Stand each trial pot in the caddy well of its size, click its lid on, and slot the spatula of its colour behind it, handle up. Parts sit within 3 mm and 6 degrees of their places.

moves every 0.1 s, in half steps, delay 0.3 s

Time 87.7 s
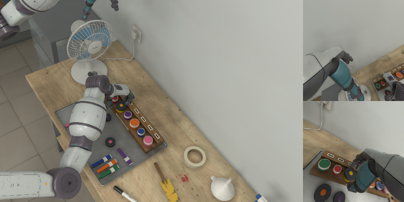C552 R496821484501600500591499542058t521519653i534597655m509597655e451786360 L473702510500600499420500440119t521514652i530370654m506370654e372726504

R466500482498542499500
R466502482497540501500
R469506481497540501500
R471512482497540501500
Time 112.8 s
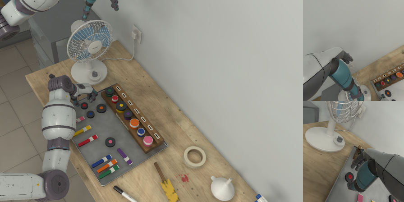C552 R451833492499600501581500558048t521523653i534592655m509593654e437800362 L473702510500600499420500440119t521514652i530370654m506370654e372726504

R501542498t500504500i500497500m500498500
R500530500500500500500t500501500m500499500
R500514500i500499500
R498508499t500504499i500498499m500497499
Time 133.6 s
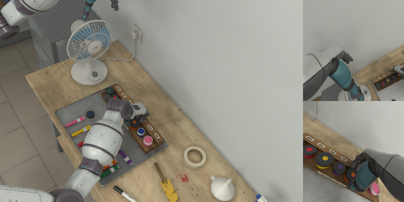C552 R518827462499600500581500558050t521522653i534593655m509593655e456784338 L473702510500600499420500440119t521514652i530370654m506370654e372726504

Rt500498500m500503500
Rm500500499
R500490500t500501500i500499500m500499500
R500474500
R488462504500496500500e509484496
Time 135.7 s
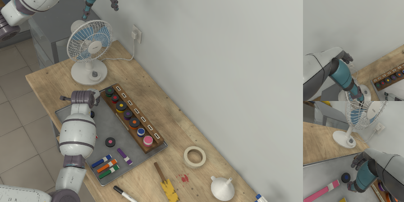C552 R462829479500600500528500596055t521520653i534595655m509596655e453790339 L473702510500600499420500440119t521514652i530370654m506370654e372726504

R500504500502500501500
hold
hold
hold
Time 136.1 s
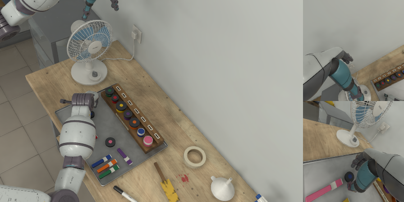C552 R461833479500600499525501597055t521520653i534595655m509596655e451791339 L473702510500600500420500440119t521514652i530370654m506370654e372726504

R500518500t500502500i499498500m500498500
R500534500t500505500i499495500m500495500
R498540499t500501500i500499500m500499500
R500530500t500504499i500498499m500498499
Rt500501500i500498500m500498500
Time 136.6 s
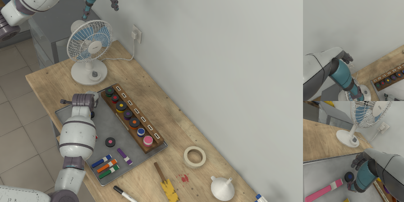C552 R461834479499600500525500597054t521521653i534595655m509595655e451792339 L473702510500600500420500440119t521514652i530370654m506370654e372726504

R501508498i500499500m500499500
Rt500504500i500497500m500498500
Rt500509499i500494499m500496499
Rt501511498m500495499
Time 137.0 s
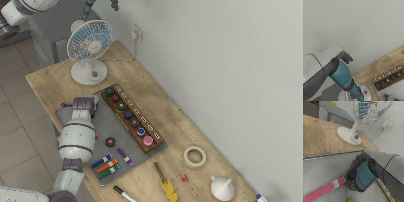C552 R461840479499600500525500597048t521524653i534592654m509592654e449794339 L473702510500600500420500440119t521514652i530370654m506370654e372726504

Rt501509498
Rt500508499i500498500m500498500
Rt500502500
hold
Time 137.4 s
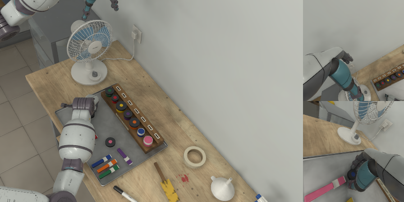C552 R461840479499600500525500597041t522526653i534587654m509588654e449794339 L473702510500600499420500440119t521514652i530370654m506370654e372726504

R500496500t500503500i500498500m500498500
R502480501t500504500
R508456498500504500500
R521432492500512500500i499497500m500498500
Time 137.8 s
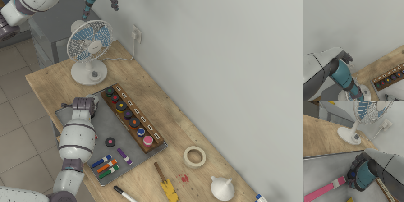C552 R461840479499600500525500597036t522529653i534586654m509587654e449794339 L473702510500600499420500440119t521514652i530370654m506370654e372726504

R541424483500520500500m500497500
R564430471500526500500t500505499e524468484
R586446463500528500500i500496499m500497499
R600464458500530500500
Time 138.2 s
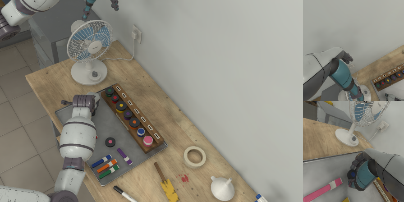C552 R463832478499600500528500596036t522530653i534586654m509587654e451792339 L473702510500600499420500440119t521514652i530370654m506370654e372726504

R603484457500530500500
R605496454498530499500
R605498454498530499500
R605500454498530499500
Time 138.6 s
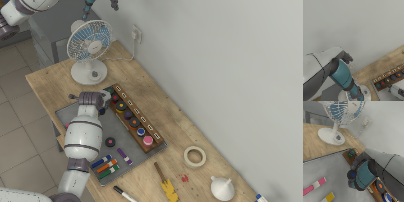C552 R478821471499600501546500589035t522529653i534585654m509586654e455786334 L473702510500600500420500440119t521514652i530370654m506370654e371726504

R607502455499530497500e511484486
R606502457501530498500
R601502456501530498500
R593504458498528499500
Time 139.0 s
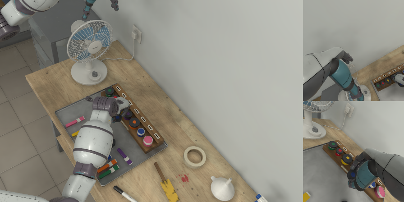C552 R499820462499600500563501577035t522529653i534585654m509585654e457784330 L473702510500600499420500440119t521514652i530370654m506370654e372726504

R576508467498520499500
R553510478499512497500
R529510487
R512506496
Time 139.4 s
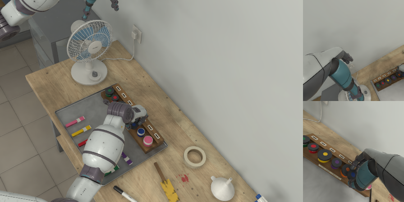C552 R520821453498600500578501563035t522529653i534585654m509585654e459781329 L473702510500600500420500440119t521514652i530370654m506370654e372726504

R503504499
hold
hold
R500500500
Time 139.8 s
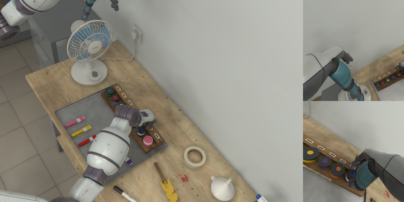C552 R528822450499600500581501558035t522529653i534585654m509585654e459781329 L473702510500600499420500440119t521514652i530370654m506370654e372726504

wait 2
R500506500
R500512500
R500516500499500502500
R500516500
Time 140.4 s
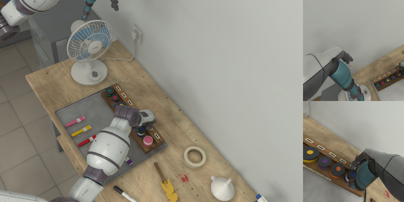C552 R527823450500600500581500559035t522529653i534585654m509585654e459781329 L473702510500600499420500440119t521514652i530370654m506370654e372726504

R502512501
R499512502
hold
R500504500
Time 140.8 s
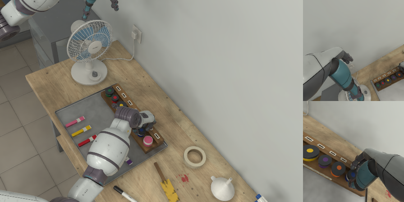C552 R527825450499600500581501559035t522529653i534585654m509585654e459782330 L473702510500600499420500440119t521514652i530370654m506370654e372726504

hold
R500502500
hold
R500502500t501511498i499496499m500496499
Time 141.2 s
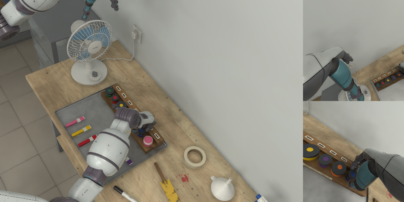C552 R527827450499600500581501559035t521529653i534585654m509585654e458782330 L473702510500600500420500440119t521514652i530370654m506370654e372726504

R500504500t502518496i499493499m500493498
R500508500t502520496i499491499m500492498
R500512500
R502516501t502518496i499491498
R502522501
R502522501
hold
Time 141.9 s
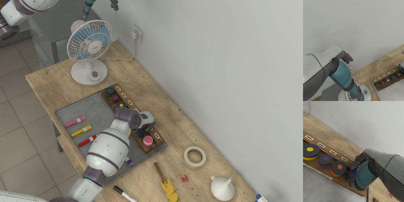C552 R527827450499600500581501559034t522531653i534585655m509585654e458782330 L473702510500600500420500440119t521514652i530370654m506370654e372726504

R500514500
R500504500e505496496
R502496501
R502490501
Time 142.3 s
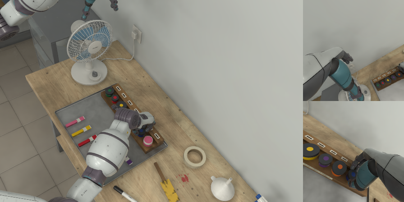C552 R527828450499600500581500559034t522530653i534584654m509584654e458783330 L473702510500600499420500440119t521514652i530370654m506370654e371726504

R500488500
R500490500
hold
hold
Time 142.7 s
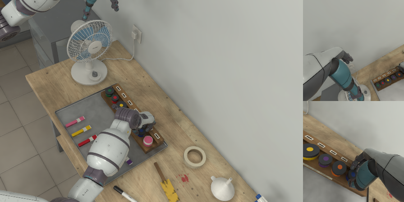C552 R528827450499600500581501559034t522530653i534584654m509585654e459782330 L474703510500600499420499440119t521514652i530370654m506370654e372727504

hold
hold
hold
hold
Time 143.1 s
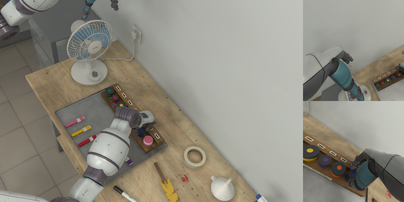C552 R527825450499600500581501559034t522530653i534585654m509585654e459782330 L473702510500600500420500440119t521514652i530370654m506370654e372726504

R498508499t501516496i499492498
R498514499t501514497i499493498m500494498
R500514500t501513497i499494498
Rt501512497m500495498
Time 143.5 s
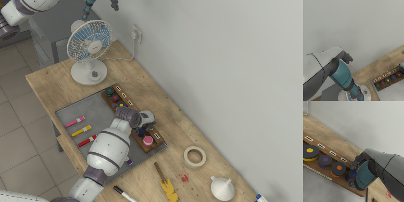C552 R528826450499600500581501559034t522530653i534585654m509585654e459781330 L473702510500600500420500440119t521514652i530370654m506370654e372726504

Rt501512498i499495499
Rt501512498
Rt501511498
Rt500506499i499497500m500498500
Rt500500499i500499500m500499500
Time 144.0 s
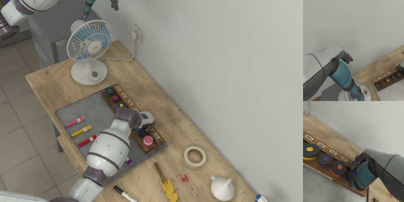C552 R528827450499600500581501559034t522530653i534584654m509585654e458782330 L473702510500600500420500440119t521514652i530370654m506370654e372726504

Rt500499500i500501500m500501500
hold
R500502500t501500500i500502500m500502500
Rt500499500m500502500
Rt500496500i500505500m500506500
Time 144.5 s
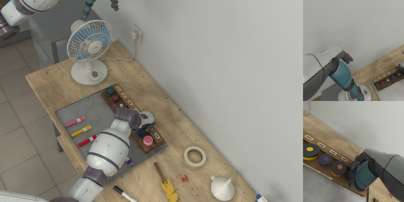C552 R528827450499600500581501559037t521527653i534585654m509586654e458782330 L473702510500600499420500440119t521514652i530370654m506370654e372726504

Rt500492500i500507500m500508500
Rt500494500i500507500
Rt500497500
hold
hold
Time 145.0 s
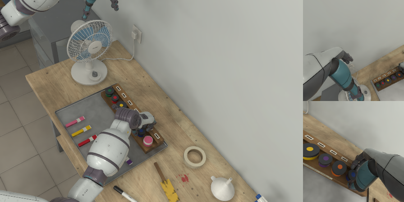C552 R527827450499600500581501559043t521525653i534589654m509590654e458782330 L473702510500600499420500440119t521514652i530370654m506370654e372726504

R500492500
R500474500
R490462497
R472460492
R448472485
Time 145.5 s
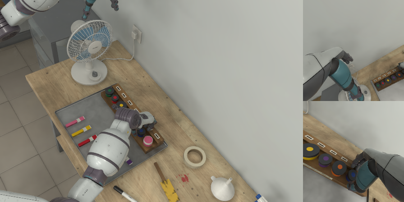C552 R527827450499600500581501559053t521521653i534594655m509595654e458782330 L473702510500600499420500440119t521514652i530370654m506370654e372726504

R427480477
R412490475e489512449
R407496472500500500500
R406506473
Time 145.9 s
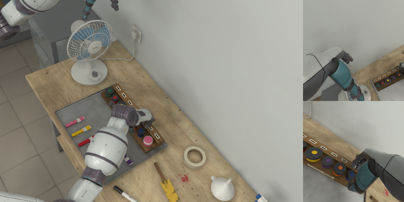C552 R522820449499600500581501559053t521521653i534594655m509595654e459781326 L473702510500600499420500440119t521514652i530370654m506370654e372726504

R409520473
R419538476
R435554479
R456562487
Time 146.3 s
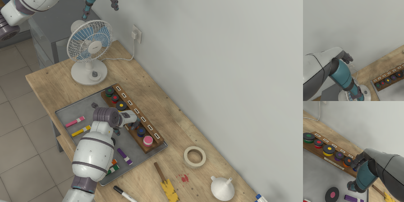C552 R505818443500600501581499558053t521521653i534594655m509595654e456784316 L473702510500600499420500440119t521514652i530370654m506370654e372726504

R475554494e486516489
R491538499
R500520500
hold
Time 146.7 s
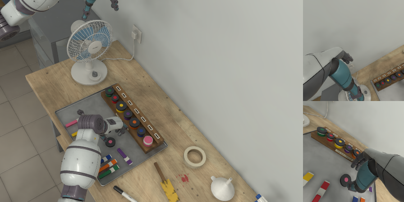C552 R491828439500600500581500558053t521521653i534594655m509595654e451790310 L473702510500600499420500440119t521514652i530370654m506370654e372726504

hold
hold
R500520500
R501538498
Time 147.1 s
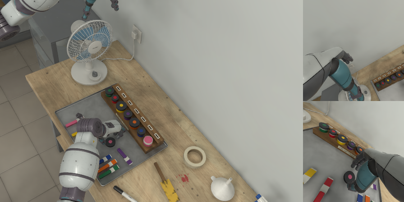C552 R490833439499600500581500558053t521521653i534594655m509595654e450791309 L473702510500600499420500440119t521514652i530370654m506370654e372726504

R498546499
R500532500
R500518500
hold
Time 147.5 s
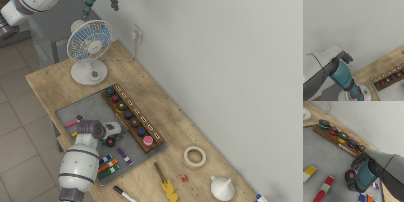C552 R490838439499600500581501558053t521521653i534594655m509595654e449793309 L473702510500600499420500440119t521514652i530370654m506370654e372726504

Ri499502500
hold
hold
Rt500504500i500497500m500497500
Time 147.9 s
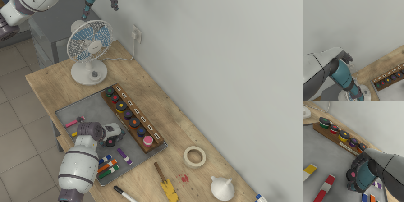C552 R490840439500600501581500558053t521521653i534594654m509595654e448794309 L473702510500600500420500440119t521514652i530370654m506370654e371726504

Rt500505500i500496500m500496500
hold
Rm500496500
Rt500505500m500496500
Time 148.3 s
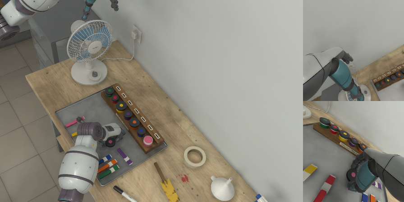C552 R490840439499600501581500559052t521522653i534594654m509594654e448794309 L473702510500600499420500440119t521514652i530370654m506370654e372726504

hold
Rt500501500i500495500m500501500
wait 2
Ri500495500
hold
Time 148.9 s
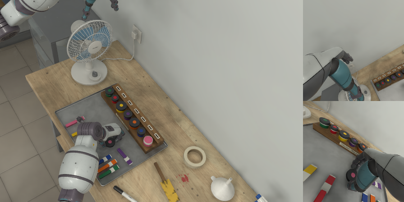C552 R490840439499600501581500558049t521522653i534594654m509589654e448794309 L473702510500600499420500440119t521514652i530370654m506370654e372726504

Ri500495500
Ri500494500
hold
Ri499493500
Ri499492499
Ri499492499
Ri500491499
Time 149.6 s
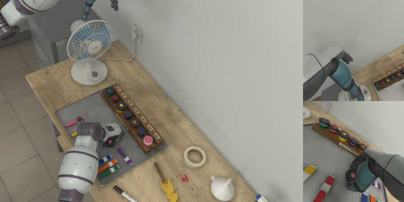C552 R490840439500600501581500558050t521521653i534591655m509591654e448794309 L473702510500600499420500440119t521514652i530370654m506370654e372726504

hold
hold
Ri499491499
Rt500504500i499495499m500499500
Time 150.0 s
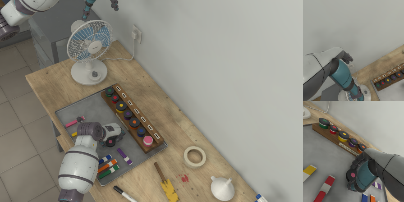C552 R490840439500600501581499558048t521522653i534590655m509591654e448794309 L473702510500600499420500440119t521514652i530370654m506370654e372726504

Rt501508499i499493498m500498499
hold
R498502496m500498500
R501486498i499493499
R507462500m500498500
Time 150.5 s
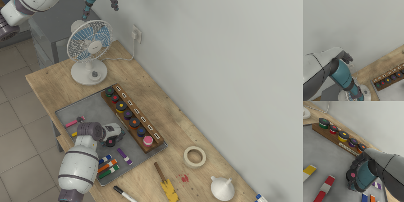C552 R490840439500600501581499558046t521523653i534589655m509590654e448794309 L473702510500600499420500440119t521514652i530370654m506370654e372726504

R518434501e525470506
R538422500
R561426500
R584444500
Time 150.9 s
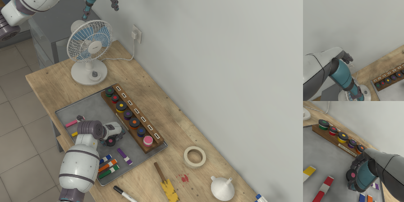C552 R491837439500600500581500558045t521523653i534588655m509590654e449793309 L473702510500600499420500440119t521514652i530370654m506370654e372726504

R600466500
R609484498
R611494498
R606500499
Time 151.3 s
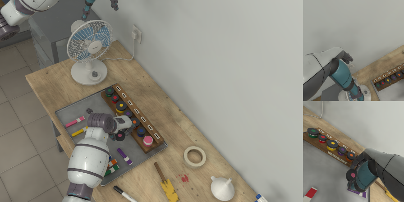C552 R504821439499600500581501558045t521523653i534588655m509589654e455786311 L473702510500600500420500440119t521514652i530370654m506370654e372726504

R597506498e516478528
R578510498
R555512498
R531514500
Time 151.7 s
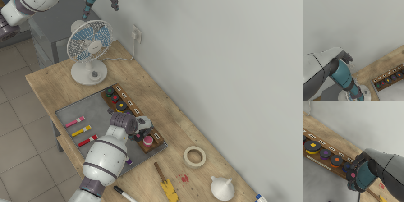C552 R526820439498600500581502559045t521523653i534588655m509589654e459781317 L473702510500600500420500440119t521514652i530370654m506370654e372726504

R513510498
R503504499
hold
hold
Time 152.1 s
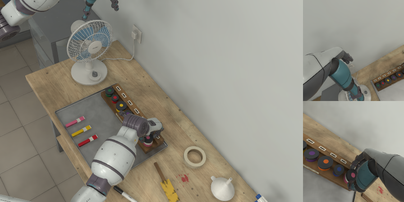C552 R536822438499600500581501559045t521523653i534588655m509589654e460778322 L473702510500600500420500440119t521514652i530370654m506370654e372726504

hold
hold
hold
R502508501501500498500
R502514501502500497500
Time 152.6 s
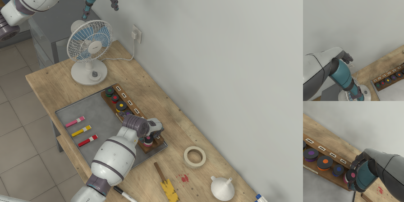C552 R536823438499600500581501559045t521523653i534588655m509589654e460778321 L473702510500600500420500440119t521514652i530370654m506370654e372726504

R502518501
R502514501
R500512500
R498512499
R500510500
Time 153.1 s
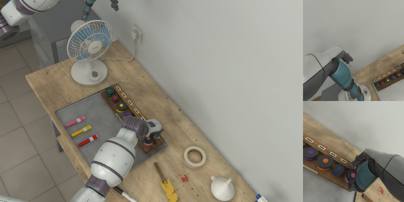C552 R536824439501600501581499559045t521523653i534588655m509589654e460780321 L473702510500600499420500440119t521514652i530370654m506370654e372726504

R500504500
hold
hold
hold
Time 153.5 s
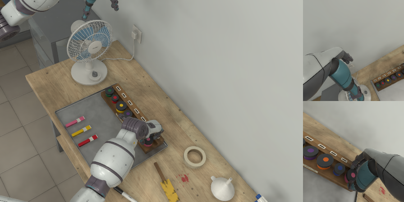C552 R536827439501600501581499559045t521523653i534587655m509589654e459780321 L473702510500600499420500440119t521514652i530370654m506370654e372726504

R500504500t501511499i499493499m500496499
R500506500t502518497i499489498m500493498
R500510500t502520497m500492498
R501516498t502520496i498488497
R501520498
R500522500
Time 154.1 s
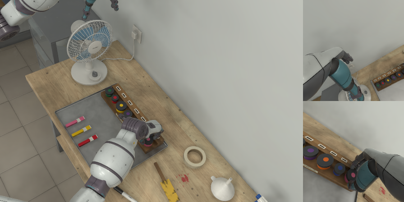C552 R536827439501600501581499559043t521524653i534587655m509588654e459780321 L473702510500600499420500440119t521514652i530370654m506370654e372726504

R500522500
R500518500
R501508498
R501498498
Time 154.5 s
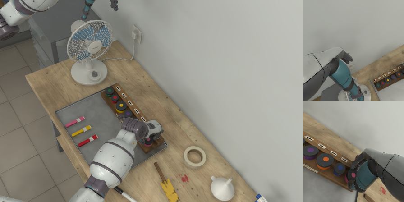C552 R536828439501600501581498558043t521524653i534587655m509588654e459781321 L473702510500600499420500440119t521514652i530370654m506370654e371726504

R501492498
R500488500
R500488500
hold
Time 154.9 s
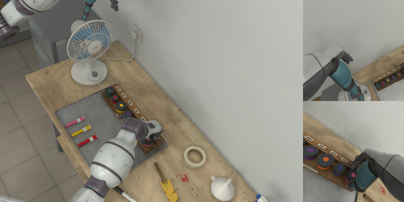C552 R536827439501600501581499559043t521524653i534587655m509588654e459781321 L473703510500600499420499440119t521514652i530370654m506370654e372727504

hold
hold
hold
hold
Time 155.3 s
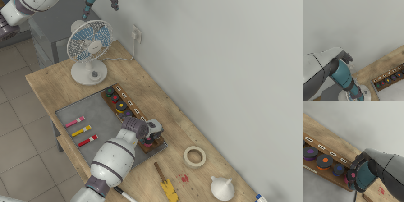C552 R536825439501600501581499559043t521524653i534587655m509588654e459780321 L473702510500600500420500440119t521514652i530370654m506370654e372726504

hold
hold
R498508499
R500514500t502517497i499489498m500494498
R500514500t501515498i499490498
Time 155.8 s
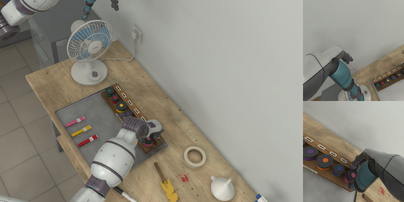C552 R537826439501600501581499559043t521524653i534587655m509588654e459780321 L473702510500600500420500440119t521514652i530370654m506370654e372726504

Rt501514498m500495499
Rt501514498i498491498
Rt502513498m500496499
hold
